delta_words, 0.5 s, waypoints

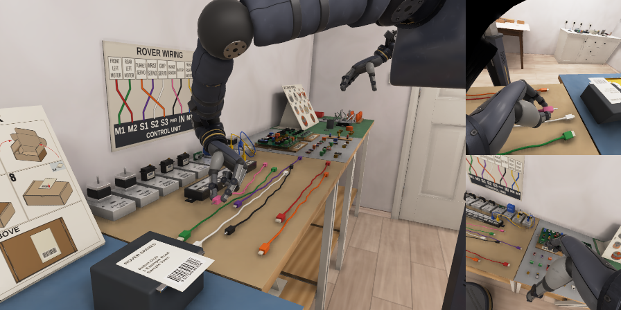R 491 46 1248, -19 94 -28, -84 0 55, 96, tips 15 -12 123, 21 106 124, 4 106 125, -13 107 122, -28 104 102. L -24 252 623, -25 73 -64, -93 -1 36, 1, tips 15 -36 125, 16 -59 126, 6 -44 65, -10 -42 58, -22 -41 52. Base. Camera 335, 0 25 97, 100 -2 0

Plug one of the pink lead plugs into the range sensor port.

R right 0 L right 115 up 37 near 70 tipaway 6 ccw 22 close 1t501485494i502516494m500499498r500500499l500500499 B500500500
